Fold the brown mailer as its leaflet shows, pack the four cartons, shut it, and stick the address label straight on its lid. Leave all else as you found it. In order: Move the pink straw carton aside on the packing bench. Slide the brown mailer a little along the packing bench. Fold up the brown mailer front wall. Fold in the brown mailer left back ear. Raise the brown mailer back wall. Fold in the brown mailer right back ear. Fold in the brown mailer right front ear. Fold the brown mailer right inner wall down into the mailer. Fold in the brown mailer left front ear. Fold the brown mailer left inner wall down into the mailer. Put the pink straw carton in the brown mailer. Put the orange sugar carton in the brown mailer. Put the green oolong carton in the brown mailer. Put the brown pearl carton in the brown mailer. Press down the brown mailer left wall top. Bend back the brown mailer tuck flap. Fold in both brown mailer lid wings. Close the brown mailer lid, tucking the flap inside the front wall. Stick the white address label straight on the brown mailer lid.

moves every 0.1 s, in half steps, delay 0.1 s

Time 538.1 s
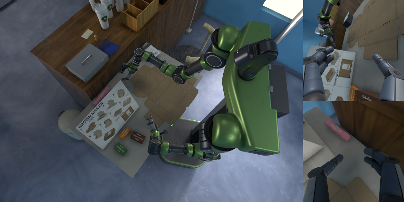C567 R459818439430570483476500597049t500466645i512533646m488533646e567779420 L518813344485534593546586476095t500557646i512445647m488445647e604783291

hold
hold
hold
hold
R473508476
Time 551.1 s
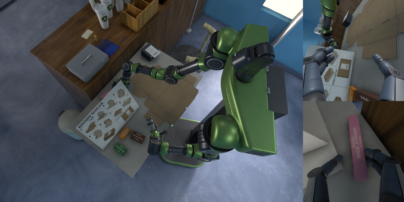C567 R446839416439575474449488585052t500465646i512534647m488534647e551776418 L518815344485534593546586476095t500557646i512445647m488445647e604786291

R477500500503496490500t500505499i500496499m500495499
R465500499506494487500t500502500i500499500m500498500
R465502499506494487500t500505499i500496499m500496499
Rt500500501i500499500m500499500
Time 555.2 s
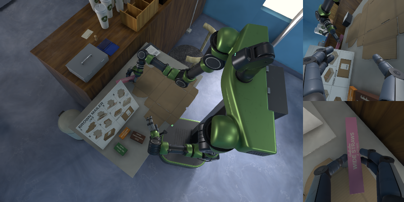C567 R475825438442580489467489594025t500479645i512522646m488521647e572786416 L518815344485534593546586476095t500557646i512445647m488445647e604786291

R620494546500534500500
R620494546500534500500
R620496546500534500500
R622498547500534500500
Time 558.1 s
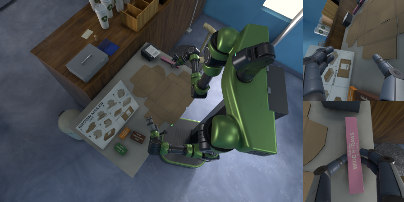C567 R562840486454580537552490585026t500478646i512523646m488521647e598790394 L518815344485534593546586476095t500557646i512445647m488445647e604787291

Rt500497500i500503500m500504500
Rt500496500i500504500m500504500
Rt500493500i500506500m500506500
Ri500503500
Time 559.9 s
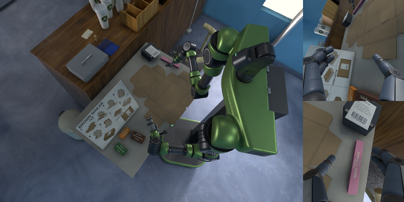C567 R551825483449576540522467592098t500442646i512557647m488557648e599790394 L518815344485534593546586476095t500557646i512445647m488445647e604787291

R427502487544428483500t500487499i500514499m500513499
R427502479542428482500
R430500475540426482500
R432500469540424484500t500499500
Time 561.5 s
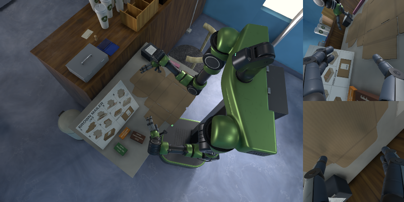C567 R511827457451587495423454456126t500425645i512574646m488575647e594790404 L518815344485534593546586476095t500557646i512445647m488445647e604787291

R480492449527426468500
R484488450528426466500
R486484453528428464500
R490480454531428463500
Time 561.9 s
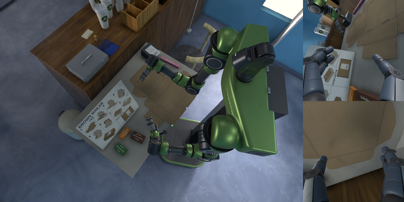C567 R508826448472596493445478420126t500425645i512574646m488575647e590790404 L518815344485534593546586476095t500557646i512445647m488445647e604787291

R493482457528432464500
R496486470519452474500
hold
hold
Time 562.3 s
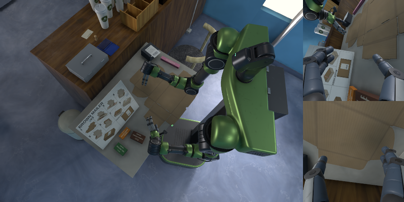C567 R506823442493600501475499403126t500425645i512574646m488575647e587790404 L518815344485534593546586476095t500557646i512445647m488445647e604787291

hold
hold
hold
hold
B493501494
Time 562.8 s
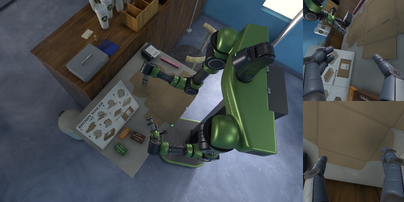C567 R506823442494600501476500403126t500425645i512574646m488575647e587790404 L518815344485534593546586476095t500557646i512445647m488445647e604787291

B482502483
B469504471
R511494497 B458505461
B447507452
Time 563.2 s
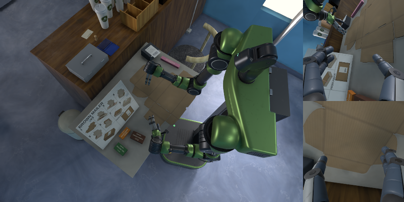C567 R516824444494600502472500404126t500425645i512574646m488575647e596790402 L523815346490534594545585474095t500557646i512445647m488445647e609786289

B440508446
B437509442
B436509440
B438509441
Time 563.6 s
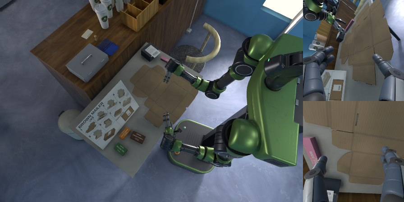C567 R558823448494600502457499410126t500425645i512574646m488575647e628790395 L550815350504534594540586468095t500557646i512445647m488445647e623786281

B442509446
B449507452
B457506460
B468504470
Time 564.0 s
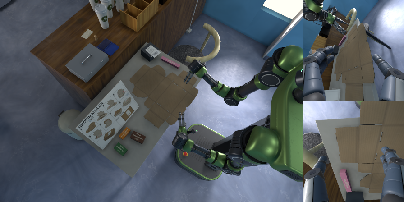C567 R599823446494600503443499418126t500425645i512574646m488575647e660790382 L575815350519534592534586462095t500557646i512445647m488445647e636787270

B481502482
hold
hold
hold
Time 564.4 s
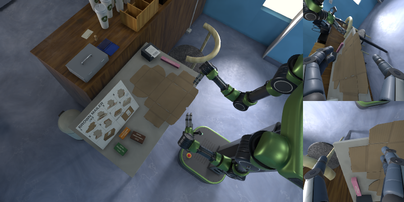C567 R615823443494600504438500421126t500425645i512574646m488575647e671790376 L585814349525533591532586460095t500557646i512445647m488445647e641787266

hold
hold
hold
hold
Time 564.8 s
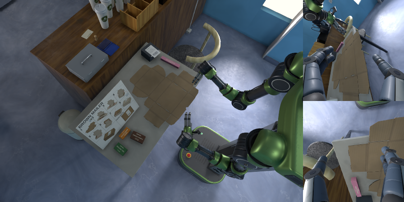C567 R613823444495600504438500421126t500425645i512574646m488575647e671790376 L583815350525534591532586460095t500557646i512445647m488445647e640787266

hold
hold
hold
hold
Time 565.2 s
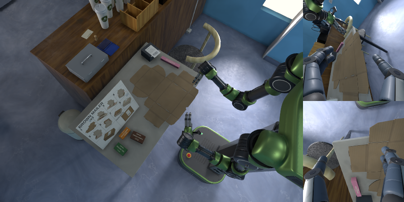C567 R613823443495600504438500421126t500425645i512574646m488575647e671790376 L584815349525534591532586460095t500557646i512445647m488445647e641787266

hold
R466506481
R427514464
R397520452
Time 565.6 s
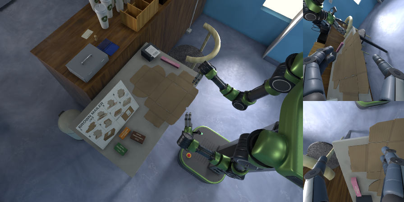C567 R612823443495600504438500421126t500425645i512574646m488574647e670790376 L584815349525534591532586460095t500557646i512445647m488445647e641787266

R390522448
R392522448500502500500
R392520448
R394520447
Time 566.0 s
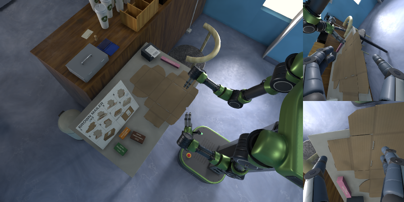C567 R594827435495600504438500422126t500425645i512574646m488574647e661788379 L584815349525534591532586460095t500557646i512445647m488445647e641787266

R392522446
R395532451
R400542457
R424548467
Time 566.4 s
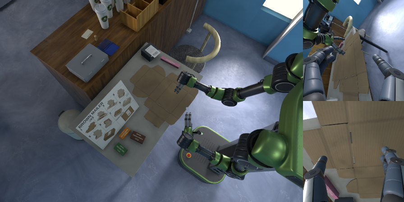C567 R575832426495600504437501422126t500425645i512574646m488574647e647784381 L584815349525534591532586460095t500557646i512445647m488445647e641786266

R450548478
R476544489
R491538495
R500524500
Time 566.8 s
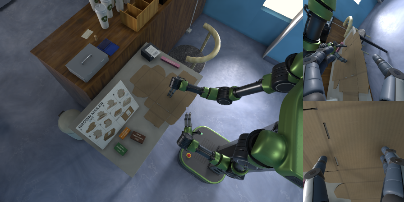C567 R564840422495600504437500422126t500425645i512574646m488574647e638780381 L584815349525534591532586460095t500557646i512445647m488445647e641786266

Ri500499501
Rm500499500
Rt500501501i500498501
Ri500498501
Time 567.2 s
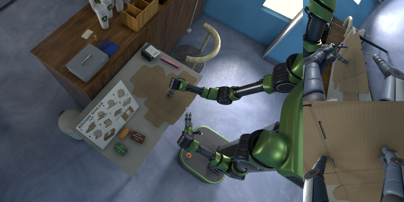C567 R564841422494600504438499422126t500424645i512575646m488574646e638780381 L584815349525533591532586460095t500557646i512445647m488445647e641786266

R507514498t500502501 L499504502
R523516485i500498501 L502522501500498500500
R543516472502498499500t500503501 L502544501
R560516460501494498500 L502558499500496500500
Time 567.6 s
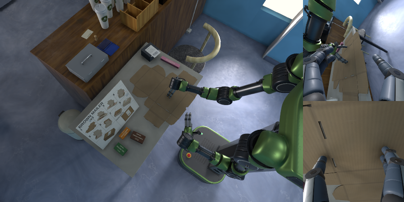C567 R564841421494600504438499422126t500424645i512575646m488574646e639780381 L584816349524533591532586460095t500557646i512445647m488445647e641786266

R570516454501494498500i500496502 L505564497500496500500
R571516453501494498500i500494503 L505564495500494500500
R568516456499494498500t500504502i500493503m500499501 L505566497
R550516468i500492503 L502566499499494502500
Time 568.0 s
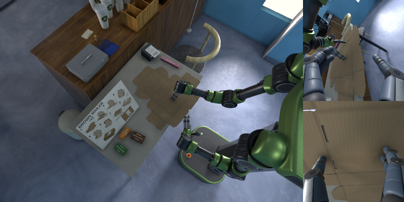C567 R572842415493600505440500420126t500423645i512578645m488574646e649785377 L584827349522533592533586461095t500557646i512445647m488445647e642786265

Rt500505502i500491503 L502562501
L502544499
Ri500490504
Rt500506502
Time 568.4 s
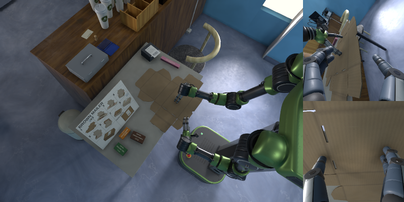C567 R577842411493600504441499419126t500423645i512577645m488574647e655787375 L584837349520533592534586462095t500557646i512445647m488445647e642786265

Rt500507503i500489505 L502500501
hold
R514516495501498498500t500507503i500488504
R522518487501494498500t500508503i500487504
R532518480501488498500i500486504
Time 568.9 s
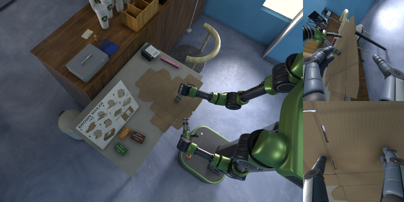C567 R577842411493600504441499419126t500423645i512577646m488574647e655787375 L584838349520533592534586462095t500557646i512445647m488445647e642786265

R532518480i500486505
R524516486499492496500t500509504i500485505
Rm500498500
Ri500484506
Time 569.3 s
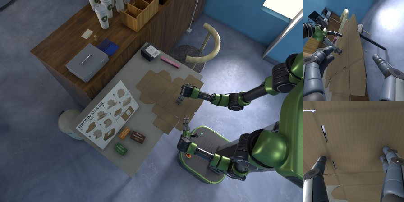C567 R580842409492600504445499416126t500423645i512577645m488574647e659788373 L584838349520533592534586462095t500557646i512445647m488445647e642786265

R511518497t500510504i500484506
R511514497i500483506 L499500502
R511494497m500499501 L493498511507496498500
R504474501i500482506 L486498521513494497500
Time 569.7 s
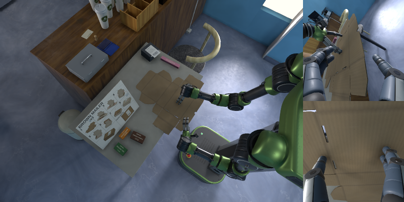C567 R580841409493600504446499416126t500423645i512576646m488574646e659788374 L584838349520533592534586462095t500557646i512445647m488445647e642786265

R470470519497502495500t500509503 L482498528519490497500
R430476539496506491500t500502501i500492502m500501500 L479498532519490497500
R397488553493508488500t500494498i500508498 L479498532521490497500
R389498558491508487500t500492497i500513496 L480498530519492499500
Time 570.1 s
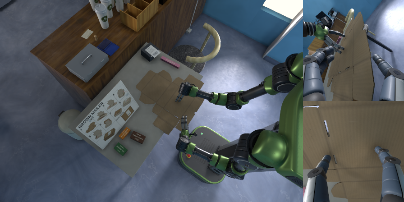C567 R576838411496600502445500417116t500433649i512560651m488573647e652786375 L581838353516524596537588471095t500557646i512445647m488445647e640787266

R413510545494506490500i500513496 L486500521513494499500
R449520528497504495500
R480530511
R495532503
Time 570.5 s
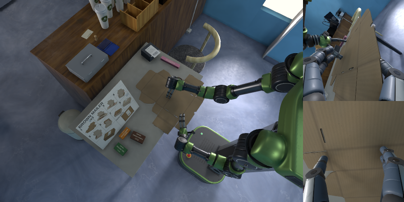C567 R560839419503600498441500419126t500425646i512572648m488574647e632776382 L578837358513516598539590480095t500557646i512445647m488445647e637787267

R502524501 L502498499
R502520499500500500500m500499500
hold
Rm500498500
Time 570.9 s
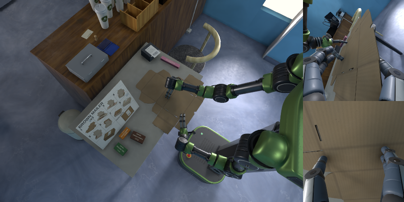C567 R559841420502600498441500419126t500424645i512574647m488575646e630775383 L579837357512516598539590481095t500557646i512445647m488445647e637787267

Ri500500499
Rm500498501
Rt500502501
L499500502
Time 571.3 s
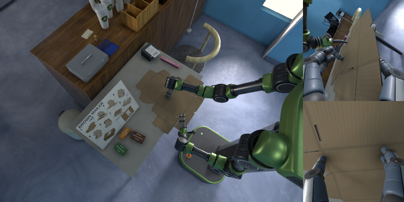C567 R559842420502600498441499419126t500424645i512574646m488575646e630775383 L578837357512516598539590480095t500557646i512445647m488445647e637788267

L499500504
Rt500503501
L499500504
Ri500501501m500497502
hold
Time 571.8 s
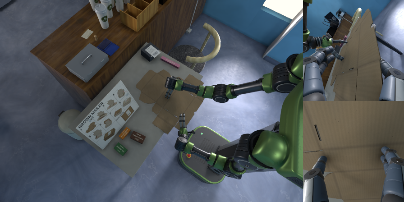C567 R559842420502600498441499419126t500424645i512574646m488575646e630775383 L578837358512516598539590480095t500557646i512445647m488445647e637788267

Rt500503502
L496480501500496494500
L487444503496486482500
Rt500504502 L476410504494476467500
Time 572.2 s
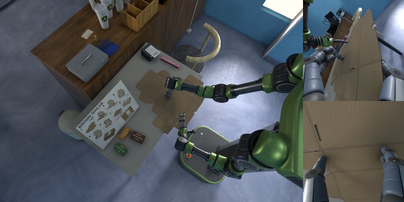C567 R559841420502600498441499419126t500424645i512574647m488575647e630775383 L578835358511516598541589481095t500557646i512445647m488445647e637788267

Rm500496502 L467392508491468456500
Rm500496501 L458392511493464448500
Ri500500499 L450396518494462447500
Rt500504501 L440404523496460445500
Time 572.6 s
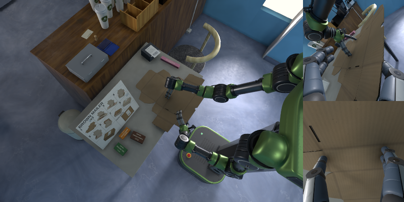C567 R559841420502600498441499419126t500424646i512574647m488575647e630775383 L572818359497520598565575487097t500558646i512445647m488445647e638787267

L431410527498458444500t500498500
Rt500505501 L425420532500458444500t500497500
Rm500495502 L418426536502456445500
R504518499t500505502i500499501 L432442531504464453500
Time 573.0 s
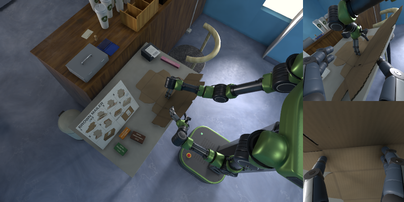C567 R559841420502600498441499419126t500424645i512575646m488575646e630775383 L560803363480525595587550505097t500558645i512445647m488445647e633789270

L457466520503476472500t500497500
L498500501501498498500t500497500
Rm500494503 L540534482500520525500
Rt500505503 L568560469499536543500
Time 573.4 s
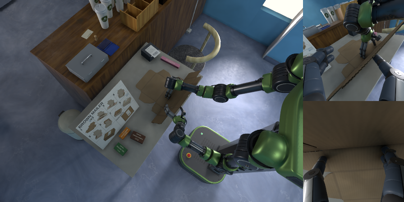C567 R559841420502600498441499419126t500424645i512575646m488575646e630775383 L553798366474527592591537515095t500557645i512445647m488445647e627790273

Rm500493503 L582574466498542553500
R505500497 L579582469498542553500t500498501
R504466499i500498501 L569584475501540552500
R514440495t500505502 L555574481501532542500t500499501
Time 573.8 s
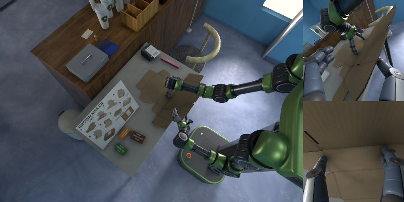C567 R559841420502600498441500419126t500425646i512574647m488574647e630775383 L567810360489522597577563495094t500555645i512445647m488445647e635788269

R528424487501500502500t500502500i500499500m500498500 L539552487501522527500
R558438470505500505500t500497499i500501500m500503499 L523532490502512517500t500501500
R587464455508500510500t500496498m500505498 L514520493501506511500t500502500
R598490450508500510500 L512522495502506509500
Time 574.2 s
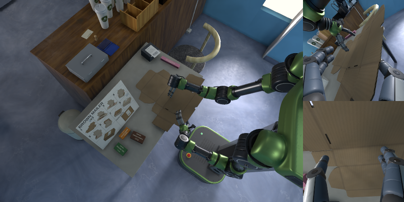C567 R565830417500600500441500419126t500427647i512574647m488571648e635779381 L573819358498519598564575486093t500555646i512445647m488445647e639787267

R595506453508500510500 L513528497501508511500
R571522465 L515538498502512517500
R541538480503500503500 L518546496503514521500
R515550491 L518552494503516521500
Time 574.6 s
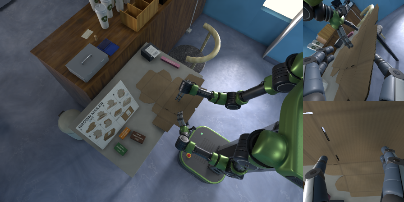C567 R579831410495600504441500419126t500425646i512574647m488574647e654787375 L575825358502518598557580484095t500557646i512445647m488445647e640787267

R503552497 L521554491505516522500
R502550499 L522554489505516522500
R502544499 L524552486505516522500
R504532499 L522542489504512518500
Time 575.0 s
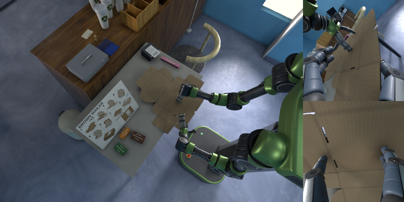C567 R580840409495600504441500419126t500425646i512574647m488574647e656787374 L578834357509516598545588482095t500557646i512445647m488445647e640787266

R502520501i500499500 Lt500500499
L505510497
hold
Ri500497500
